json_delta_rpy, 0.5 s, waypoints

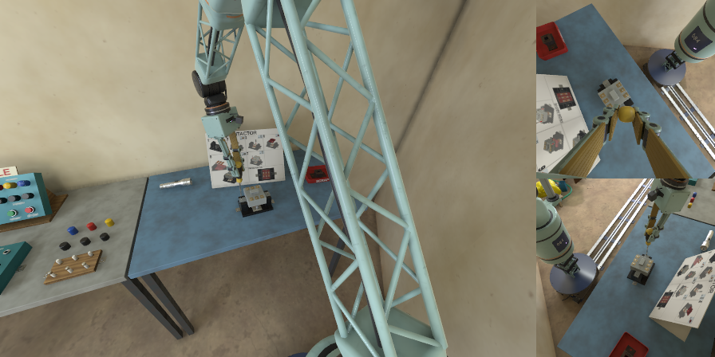R 747 67 246, -17 -15 -97, -72 69 2, 31. Base. Head -20 38. Camera 61 180 725, 74 -27 -61, -34 -94 0

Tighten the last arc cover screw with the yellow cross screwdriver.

{"arm": {"position": {"x": -4.8, "y": -1.6, "z": 1.3}, "rotation": {"roll": -0.3, "pitch": 0.2, "yaw": 53.3}, "grip": 0.00}}
